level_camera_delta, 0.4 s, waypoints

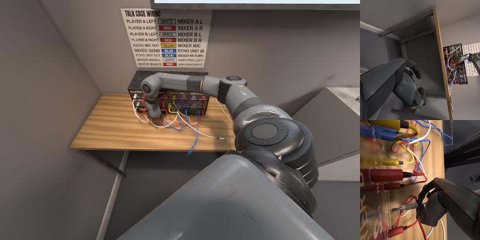R -177 552 477, -55 76 34, 48 62 -62, 0, tips 15 37 108, 24 51 109, 6 45 63, -14 43 56. L -137 707 -130, 66 -20 73, 58 -49 -65, 12, tips 17 -26 108, 26 -66 109, 6 -44 75, -13 -40 67. Base. Head -35 52. Camera 1445, 0 79 61, 100 0 0

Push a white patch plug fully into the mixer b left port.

R502498514499501500500t503506497i500494496m500500501r500500500 L500500501500500500501t500500500i500499500m500500500r500500500 B500500499
